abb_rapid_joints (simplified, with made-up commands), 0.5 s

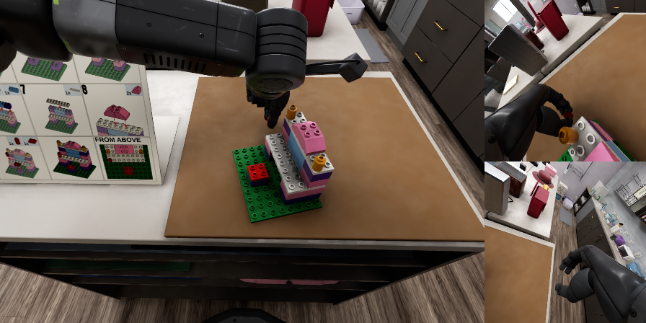R joints 157 50 -104 96 -85 99 -120, 480 -287 313, 0 0 -100, 94 -35 0, 27, tips 15 25 125, 24 67 125, 6 68 126, -10 40 66, -22 39 59. L joints 127 10 -109 97 76 -71 91, 536 -45 51, 0 0 -100, -100 2 0, 7, tips 15 -36 124, 24 -57 126, 7 -59 125, -10 -41 57, -21 -41 52. Torso joints 167. Base. Head 2 42. Camera 170 1 387, 60 3 -80, 3 -100 -1
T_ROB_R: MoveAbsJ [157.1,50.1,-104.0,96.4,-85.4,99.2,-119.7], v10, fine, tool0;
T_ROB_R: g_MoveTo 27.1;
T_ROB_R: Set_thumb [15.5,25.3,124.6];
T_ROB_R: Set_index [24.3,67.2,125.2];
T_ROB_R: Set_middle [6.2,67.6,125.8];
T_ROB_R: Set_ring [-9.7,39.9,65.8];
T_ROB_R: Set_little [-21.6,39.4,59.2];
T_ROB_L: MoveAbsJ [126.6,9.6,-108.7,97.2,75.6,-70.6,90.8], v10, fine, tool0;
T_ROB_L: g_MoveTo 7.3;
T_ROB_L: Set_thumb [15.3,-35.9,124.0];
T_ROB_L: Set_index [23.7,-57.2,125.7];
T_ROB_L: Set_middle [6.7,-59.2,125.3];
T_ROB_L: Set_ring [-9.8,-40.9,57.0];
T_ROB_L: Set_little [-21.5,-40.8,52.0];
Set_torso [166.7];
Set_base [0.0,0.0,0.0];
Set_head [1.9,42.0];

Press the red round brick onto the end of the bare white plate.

T_ROB_R: MoveAbsJ [157.1,50.1,-104.0,96.3,-85.4,99.2,-119.7], v10, fine, tool0;
T_ROB_R: g_MoveTo 27.6;
T_ROB_R: Set_thumb [15.6,24.6,124.6];
T_ROB_R: Set_index [24.3,67.3,125.2];
T_ROB_R: Set_ring [-9.8,39.8,65.8];
T_ROB_R: Set_little [-21.4,39.4,58.5];
T_ROB_L: MoveAbsJ [134.0,13.5,-103.3,103.6,82.1,-74.3,90.6], v200, fine, tool0;
T_ROB_L: g_MoveTo 0.0;
T_ROB_L: Set_thumb [16.8,-50.1,119.0];
T_ROB_L: Set_index [22.7,-50.5,123.1];
T_ROB_L: Set_middle [6.1,-52.7,122.8];
T_ROB_L: Set_ring [-10.2,-43.3,55.7];
T_ROB_L: Set_little [-21.1,-40.6,52.1];
Set_head [2.0,42.0];
